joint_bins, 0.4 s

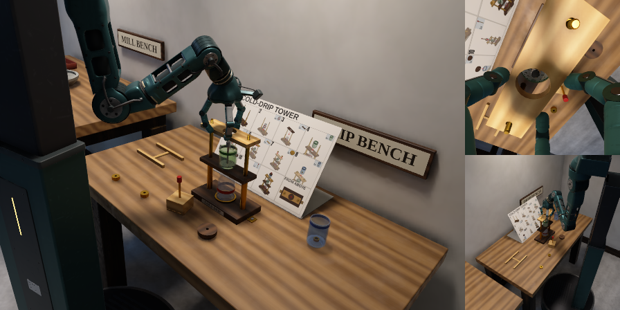R joints 50 0 126 22 -91 153, 324 -226 256, 2 0 -100, -96 27 -2, 70, tips 0 -53 153, 33 19 151, -33 19 151. Torso joints 784. Base. Camera -545 -719 687, 79 42 -45, 49 -87 6

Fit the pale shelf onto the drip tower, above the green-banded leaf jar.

126 136 145 133 103 133 157 128 121 128 139 134 129 116 134 129 128 128 128 128
